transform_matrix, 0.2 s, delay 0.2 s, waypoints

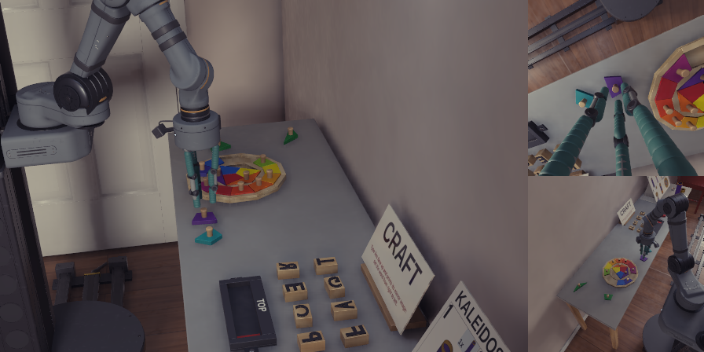R 411 -270 60, 0 0 -100, -34 94 0, 30. Base. Camera 357 -1818 872, 11 89 -44, 99 -15 -4
matrix: -0.940 -0.340 -0.001 0.411 -0.340 0.940 0.002 -0.270 0.001 0.002 -1.000 0.060; gripper: 0.030
base: 0.000 0.000 0.000

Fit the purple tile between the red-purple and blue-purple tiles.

matrix: -0.943 -0.333 -0.002 0.411 -0.333 0.943 0.003 -0.270 0.000 0.004 -1.000 0.055
base: 0.000 -0.001 0.000
